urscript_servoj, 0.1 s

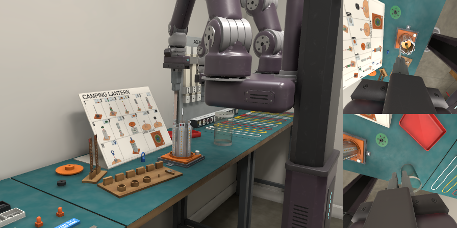R joints 18 22 31 103 0 25 -48, 389 -298 217, -1 1 -100, 50 -87 -1, 14. L joints -37 21 23 96 -1 41 -52, 378 -45 290, 0 2 -100, -100 -1 0, 0. Torso joints 816. Base. Camera -304 978 407, 56 -81 -18, -82 -57 2
servoj([0.3180, 0.3776, 0.5465, 1.8012, 0.0042, 0.4280, -0.8409]) # right
rq_move(216) # right
servoj([-0.6403, 0.3625, 0.4069, 1.6677, -0.0217, 0.7080, -0.9034]) # left
rq_move(254) # left
set_torso([0.816])
set_base([0.000, 0.000, 0.0000])

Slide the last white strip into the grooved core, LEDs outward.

servoj([0.3180, 0.3764, 0.5468, 1.8027, 0.0056, 0.4275, -0.8420]) # right
servoj([-0.6350, 0.3693, 0.4212, 1.6741, -0.0058, 0.6719, -0.9262]) # left
set_base([0.000, 0.000, -0.0002])
